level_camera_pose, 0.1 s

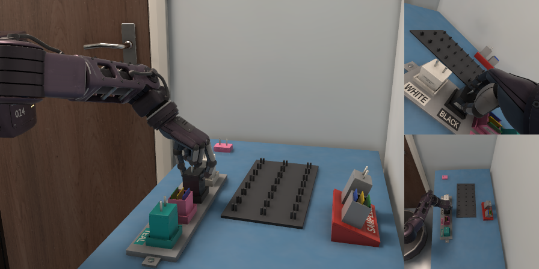R -20 337 843, 3 100 1, 97 -2 -25, 26, tips 12 19 104, 19 58 105, 1 57 104, -9 36 47, -18 36 43. Base. Camera 400, 0 29 96, 100 2 0
R495584461503600501597498475026t500500500i500500500m500500500r500500500l500500500 B500500500

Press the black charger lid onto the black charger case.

R495586460501600500597499475011t507544477i498477491m503478490
